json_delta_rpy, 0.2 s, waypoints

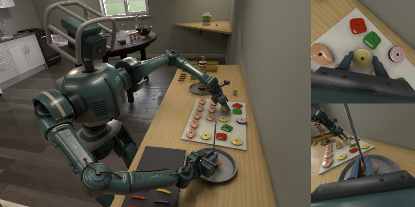R 543 154 68, 16 97 -19, 99 -16 0, 14. L 439 589 46, 33 37 -87, 76 -65 1, 57. Base. Camera 764 -464 704, -56 67 -50, 80 60 -9

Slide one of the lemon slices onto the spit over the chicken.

{"right": {"position": {"x": -1.5, "y": -13.9, "z": 28.5}, "rotation": {"roll": 6.3, "pitch": -0.7, "yaw": -0.1}}, "left": {"position": {"x": 6.2, "y": -32.8, "z": 28.6}, "rotation": {"roll": 0.5, "pitch": 0.0, "yaw": -6.3}, "grip": 0.51}, "base": {"forward": -0.2, "left": -0.1, "turn_left": 0.0}}
